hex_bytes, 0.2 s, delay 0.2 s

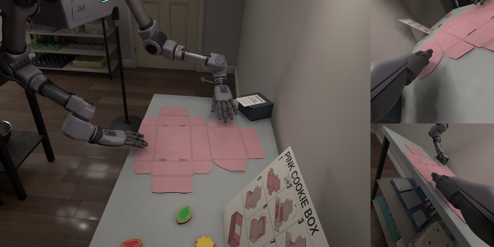R -229 714 854, 19 98 9, 88 -21 42, 23, tips 56 104 75, 30 143 98, 5 140 114, -20 140 103, -44 122 85. L 170 708 1126, 2 98 -21, -9 21 97, 23, tips 55 -104 74, 30 -143 97, 5 -142 113, -20 -145 98, -44 -122 85. Base. Camera 1506, 1 56 83, 100 -2 0

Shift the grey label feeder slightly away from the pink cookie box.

800800800800800800B248008008008008008008008177EA80080080080080080076A7C36FC79B7F2791B278008008008008008008007F37ED800800800800800800800800800
